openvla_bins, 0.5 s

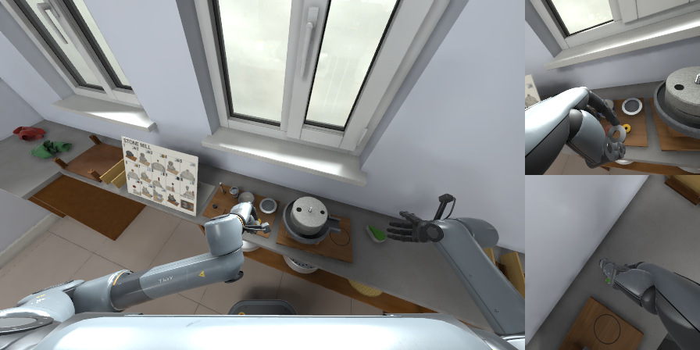R 456 173 640, -64 -1 77, 68 46 57, 9, tips 71 87 86, 30 109 119, 6 116 126, -18 110 120. L -30 166 594, 28 62 73, 14 73 -67, 15, tips 17 -24 123, 25 -66 125, 6 -45 63, -14 -42 57. Base. Head 0 50. Camera 781, 0 -64 -77

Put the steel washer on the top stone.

128 128 128 128 128 128 25 128 128 128 128 128 128 128 128 128 128 128 128 215 101 137 127 150 153 1 128 128 128 128 128 128 128 128 128 128 128 128 128 128 128 128 128
